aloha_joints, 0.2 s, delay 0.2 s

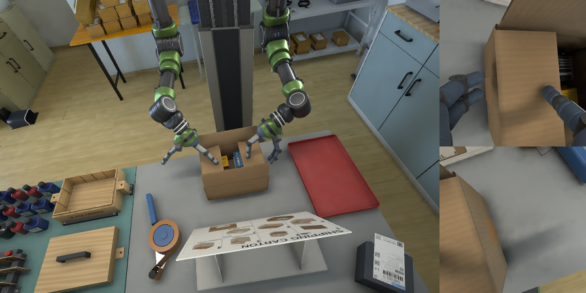R joints -8 -11 99 41 -64 79, 483 -108 898, 43 0 -90, -1 -100 0, 126, tips 0 -104 126, 12 102 128, -12 102 129. L joints 15 -18 99 66 -75 59, 437 161 900, 47 -27 -84, 9 -93 35, 73, tips 0 46 146, 12 -44 147, -12 -44 147. Torso joints 782. Base. Camera 925 136 1611, -59 -15 -79, -11 99 -11
[0.261, -0.310, 1.722, 1.160, -1.307, 1.038, 0.58, 0.000, 0.046, 0.146, 0.012, -0.044, 0.147, -0.012, -0.044, 0.147, -0.137, -0.184, 1.723, 0.716, -1.118, 1.370, 1.00, 0.000, -0.104, 0.126, 0.012, 0.102, 0.128, -0.012, 0.102, 0.129, 0.782, 0.000, 0.000, 0.000]

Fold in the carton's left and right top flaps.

[0.267, -0.295, 1.650, 1.171, -1.290, 0.980, 0.59, 0.000, 0.048, 0.146, 0.012, -0.044, 0.147, -0.012, -0.045, 0.147, -0.135, -0.176, 1.655, 0.731, -1.077, 1.322, 1.00, 0.000, -0.105, 0.124, 0.012, 0.102, 0.128, -0.012, 0.103, 0.128, 0.781, 0.000, 0.000, 0.000]
